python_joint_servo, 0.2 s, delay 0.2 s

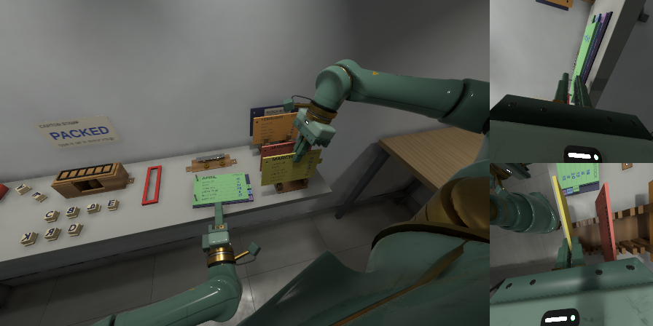R joints 90 89 -85 118 -103 94 -70, 369 -376 150, 3 32 -95, 93 -35 -9, 5. L joints 47 3 -106 92 97 92 -15, 409 -135 35, 90 -43 2, 2 -1 -100, 12. Torso joints 335. Base. Head -33 46. Camera 134 -45 513, 58 -38 -72, -55 -83 0
right.servo_j([1.573, 1.561, -1.477, 2.060, -1.803, 1.638, -1.216])
right.gripper.move(0.005)
left.servo_j([0.821, 0.053, -1.850, 1.597, 1.696, 1.597, -0.266])
left.gripper.move(0.012)
torso.move(0.335)
base.move(0.000, 0.000, 0.000)
head.move(-0.584, 0.799)

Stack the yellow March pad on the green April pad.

right.servo_j([1.602, 1.215, -1.426, 1.785, -1.648, 1.901, -1.152])
right.gripper.move(0.001)
left.servo_j([0.807, 0.057, -1.899, 1.526, 1.332, 1.696, -0.199])
